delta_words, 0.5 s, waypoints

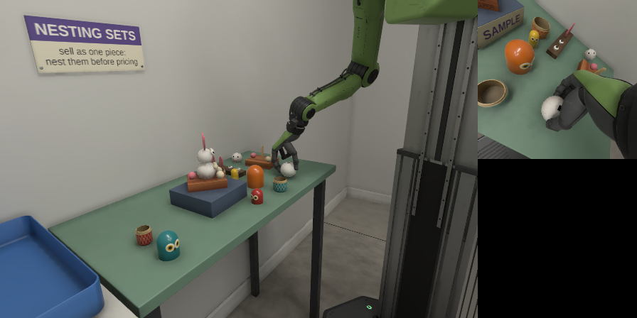R 161 339 966, 20 97 -15, -76 25 59, 49, tips 15 11 125, 24 75 125, 6 75 125, -10 40 61. Base. Camera 376, -1 29 96, 100 5 0

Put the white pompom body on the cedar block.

R up 30 near 1 tipaway 1 close 14t501523497i499488498m500488497r500501496 B500500500
